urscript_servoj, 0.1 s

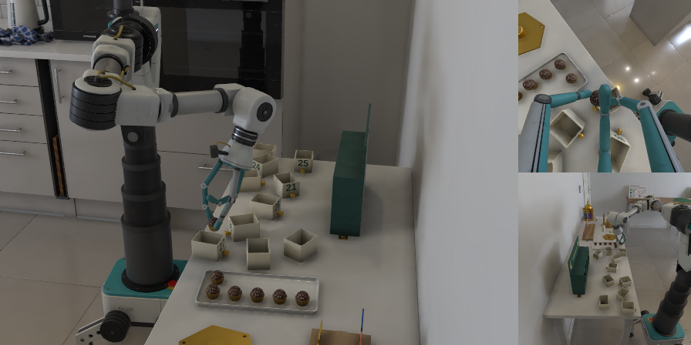R joints 85 86 -95 131 84 -105 -64, 312 -485 104, -32 -26 -91, -36 92 -14, 41, tips 0 -35 199, 2 2 197, 37 -21 137. Torso joints 354. Base. Camera 552 -1852 879, -9 90 -42, 100 10 0
servoj([1.4807, 1.5080, -1.6532, 2.2871, 1.4681, -1.8408, -1.1196])
rq_move(196)
set_thumb([0.000, -0.035, 0.199])
set_index([0.002, 0.002, 0.197])
set_middle([0.037, -0.021, 0.137])
set_torso([0.354])
set_base([0.000, 0.000, 0.0000])

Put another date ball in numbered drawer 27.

servoj([1.4454, 1.5136, -1.6694, 2.3781, 1.4440, -1.8196, -1.1237])
rq_move(199)
set_thumb([0.000, -0.029, 0.198])
set_index([0.001, -0.004, 0.196])
set_base([0.000, 0.000, -0.0001])
